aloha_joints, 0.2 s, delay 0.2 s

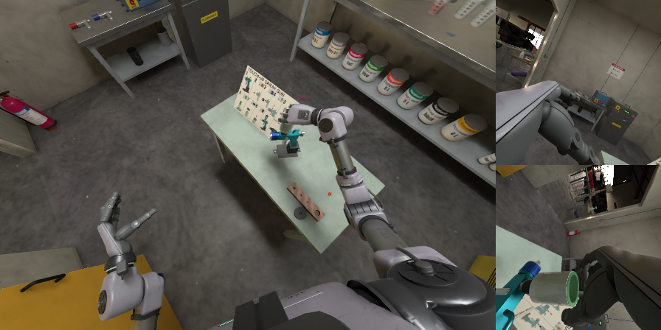R joints 14 28 104 56 -64 -77, 596 -337 347, 64 -12 -76, 30 95 11, 47, tips 15 4 124, 24 89 125, 5 44 73, -11 40 65, -27 38 59. L joints -40 23 139 -36 -25 121, 383 286 451, 78 -52 -36, -61 -76 -22, 96, tips 15 12 123, 26 -105 124, 5 -106 125, -16 -106 122, -40 -102 103. Torso joints 711. Base. Head -18 69. Camera 213 -17 958, 34 -11 -93, -31 -95 0
[-0.694, 0.407, 2.419, -0.622, -0.436, 2.110, 1.00, 0.015, 0.012, 0.123, 0.026, -0.105, 0.124, 0.005, -0.106, 0.125, -0.016, -0.106, 0.122, -0.040, -0.102, 0.103, 0.244, 0.485, 1.812, 0.971, -1.124, -1.346, 0.49, 0.015, 0.004, 0.124, 0.024, 0.089, 0.125, 0.005, 0.044, 0.073, -0.011, 0.040, 0.065, -0.027, 0.038, 0.059, 0.711, 0.000, 0.000, 0.000, -0.313, 1.201]

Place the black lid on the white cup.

[-0.694, 0.405, 2.419, -0.621, -0.436, 2.108, 1.00, 0.015, 0.012, 0.123, 0.026, -0.105, 0.124, 0.005, -0.106, 0.125, -0.016, -0.106, 0.122, -0.040, -0.102, 0.103, 0.243, 0.488, 1.820, 0.971, -1.127, -1.338, 0.52, 0.015, 0.002, 0.125, 0.024, 0.091, 0.125, 0.005, 0.044, 0.074, -0.011, 0.040, 0.065, -0.027, 0.038, 0.059, 0.711, 0.000, 0.000, 0.000, -0.311, 1.200]
